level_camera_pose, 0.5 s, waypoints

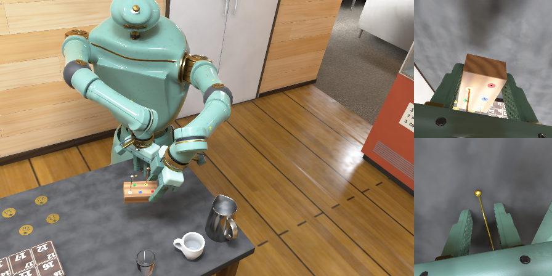R -113 880 928, 0 100 1, -84 -1 54, 30. L -58 758 727, -42 91 4, 23 15 -96, 49. Camera 893, 7 61 79, 99 -12 0
R472720482500600501416499554030 L485689432458591504523515404049

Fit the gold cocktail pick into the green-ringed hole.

R472720482500600501416499554000 L485689432458591504523515404040
